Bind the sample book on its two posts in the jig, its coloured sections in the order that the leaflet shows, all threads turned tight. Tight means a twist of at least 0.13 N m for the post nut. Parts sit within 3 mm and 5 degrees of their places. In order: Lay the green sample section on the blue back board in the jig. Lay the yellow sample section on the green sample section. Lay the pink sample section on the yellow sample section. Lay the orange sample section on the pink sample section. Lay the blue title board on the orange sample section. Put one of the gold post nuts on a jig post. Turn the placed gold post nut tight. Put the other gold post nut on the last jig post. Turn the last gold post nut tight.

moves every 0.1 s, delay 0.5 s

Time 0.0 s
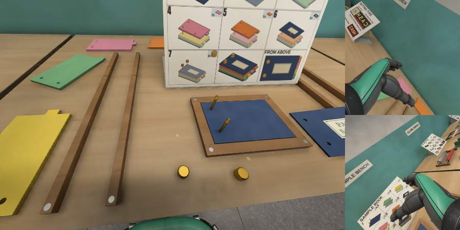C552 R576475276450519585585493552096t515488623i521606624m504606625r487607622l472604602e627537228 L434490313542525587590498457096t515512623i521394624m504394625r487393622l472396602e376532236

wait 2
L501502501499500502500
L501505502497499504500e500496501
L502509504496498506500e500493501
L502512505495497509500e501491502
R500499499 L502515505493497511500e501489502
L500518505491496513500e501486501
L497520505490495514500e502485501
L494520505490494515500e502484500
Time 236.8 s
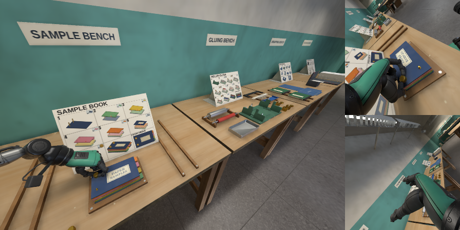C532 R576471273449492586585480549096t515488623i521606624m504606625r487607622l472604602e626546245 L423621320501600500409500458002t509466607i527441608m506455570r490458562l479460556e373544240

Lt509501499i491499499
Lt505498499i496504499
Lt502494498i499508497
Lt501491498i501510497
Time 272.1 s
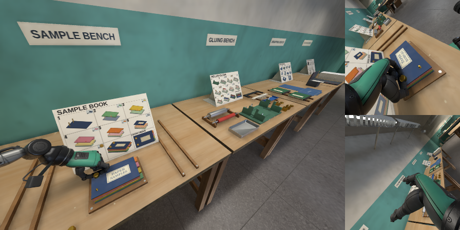C532 R576471273449492586585480549096t515488623i521606624m504606625r487607622l472604602e626546245 L423621321501600500409500458009t518470606i518436608m506455570r490459562l479459556e373544240

Li503509496
Lt497490496i503509496
hold
Lt500490497i501509496
Lt499500500i503502499
Lt498504501i504499500
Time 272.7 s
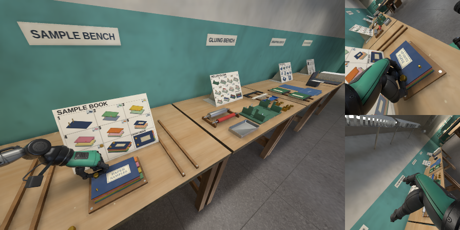C532 R576471273449492586585480549096t515488623i521606624m504606625r487607622l472604602e626546245 L423621321501600500409501458005t515468607i519439608m506455570r490459562l479459556e373544240

Lt497505501i504497500
Lt499504500i501496499
Lt504503500i497496500
Lt509503500i492496500
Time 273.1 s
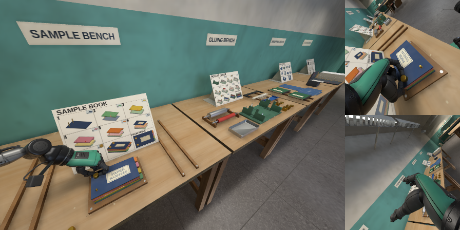C532 R576471273449492586585480549096t515488623i521606624m504606625r487607622l472604602e626546245 L423621321501600500409501458001t509464606i524440608m506455570r490459562l479459556e373544240

Lt510503500i490497500
Lt508501500i493500500
Lt504497499i497505499
Lt501492498i500509498
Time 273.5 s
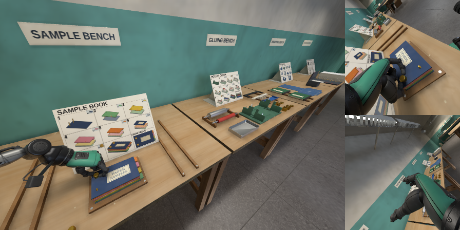C532 R576471273449492586585480549096t515488623i521606624m504606625r487607622l472604602e626546245 L423621321501600500409500458006t507468607i528438608m506455570r490459562l479459556e373544240

Lt500490497i501510497
Lt499492497i502508497
Lt499492497
hold
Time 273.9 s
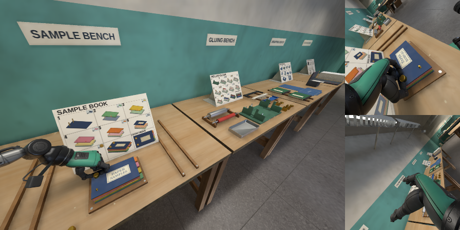C532 R576471273449492586585480549096t515488623i521606624m504606625r487607622l472604602e626546245 L423621320501600500409500458011t517471606i518434608m506455570r490459562l479459556e373544240

Lt499492497
Lt499492497
hold
Lt499492496
Li501508496
hold
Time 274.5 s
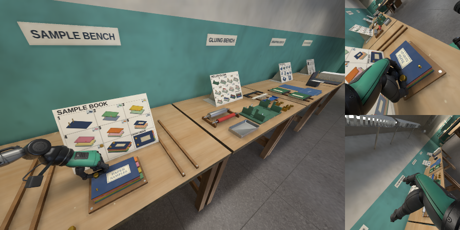C532 R576471273449492586585480549096t515488623i521606624m504606625r487607622l472604602e626546245 L423621321501600500409501458006t517468607i519439608m506455570r490459562l479459556e373544240

Lt500501499i501499500
Lt500502499i502496500
Lt500503499i502495500
Lt501502500i500497500
Lt502501500i498498500
Lt503500500i497499500
Lt503500500i498500500
Lt502498500i499503500
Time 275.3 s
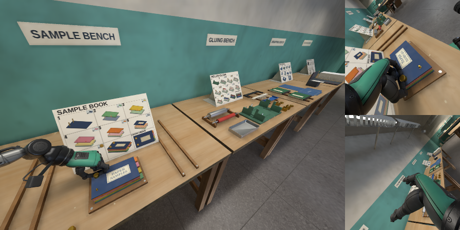C532 R576471273449492586585480549096t515488623i521606624m504606625r487607622l472604602e626546245 L423621320501600500409501458008t515469606i520437608m506455570r490459562l479459556e373544240

Lt501494499i501508499
Lt500490497i501511497
Lt498491497
Li501508497
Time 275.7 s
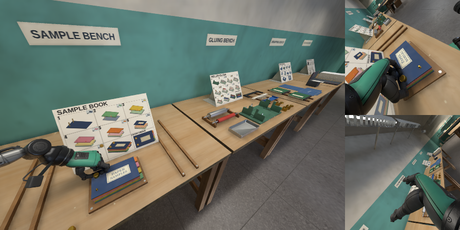C532 R576471273449492586585480549096t515488623i521606624m504606625r487607622l472604602e626546245 L423621321501600500409500458011t517471606i518434608m506455570r490459562l479459556e373544240

hold
hold
hold
hold
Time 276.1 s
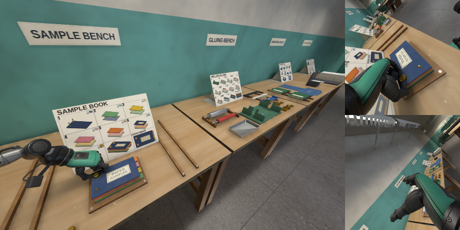C532 R576471273449492586585480549096t515488623i521606624m504606625r487607622l472604602e626546245 L423621321501600500409501458006t517468606i518439608m506455570r490459562l479459556e373544240

hold
hold
hold
Lt501493497i501507497
Lt501497498i500502498
Lt501501499i500497499
Lt501503500i500495500
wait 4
Lm500500501
Lt500501500m500501504r500500502l500500502
Lt500502500i499499500m500501504
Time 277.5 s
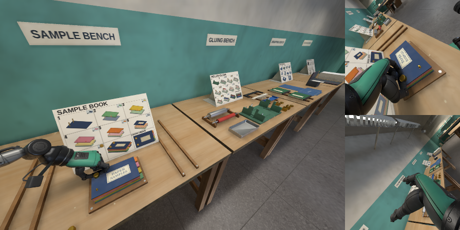C532 R576471273449492586585480549096t515488623i521606624m504606625r487607622l472604602e626546245 L423621320501600500409501458010t517471606i518435608m506455570r490459562l479459556e373544240

Lt500498500i500502500r500501504l500502503
L500500499t500495500i500505500
Lt500495500
L500500499t500499500i501505500
Lt500500499i500502499
Lt501492496i502509495m500500498r500500498l500499498
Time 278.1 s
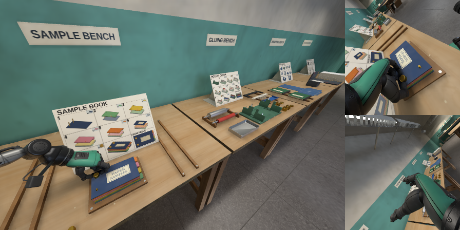C532 R576471273449492586585480549096t515488623i521606624m504606625r487607622l472604602e626546245 L423621321501600500409500458012t517472606i518434608m506456573r490459563l479460557e373544240

Lt502485492i503514491m500500497r500500497l501500497
Lt502483491i503516490m500500497l501499497
Lt502482491i503517490m500500497r500500497l501499497
Li502518490m500500497r500500497
Li501518489m500500497l500500498
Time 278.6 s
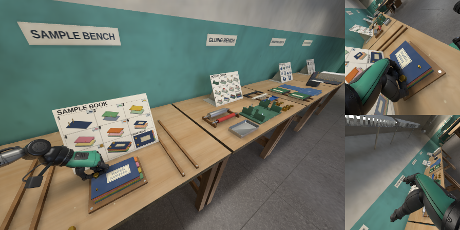C532 R576471273449492586585480549096t515488623i521606624m504606625r487607622l472604602e626546245 L423621320501600500409501458007t517470607i518438608m506457574r490460566l479461559e373544239

Lt503484491i503517490m500500497r500500497l500500498
Lm500500497l500500498
Lt503482490i504518489m500500497r500499497l500499498
Lm500500497l500499498
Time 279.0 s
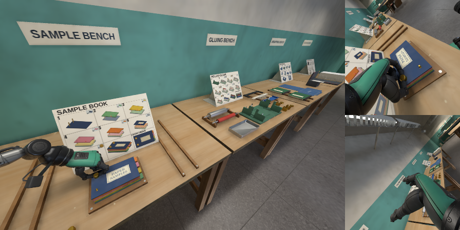C532 R576471273449492586585480549096t515488623i521606624m504606625r487607622l472604602e626546245 L423621320501600500409501458005t517468606i520439608m507456570r490460562l479460556e373544239

Lm500499498r500499498
Lm500499498l500499499
L500500499500503500500
L500500499500505500500m500499499r499499499l500499499
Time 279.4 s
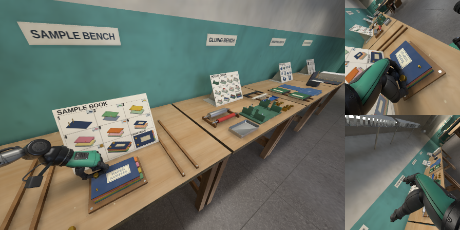C532 R576471273449492586585480549096t515488623i521606624m504606625r487607622l472604602e626546245 L423621320501600500409501458005t517468606i519439608m507456566r490460559l479460553e373544239

L501500499500509500500
L501500499500512500500
L501500499500513500500r500499499
L501500499500514501500
L501500498500514501500
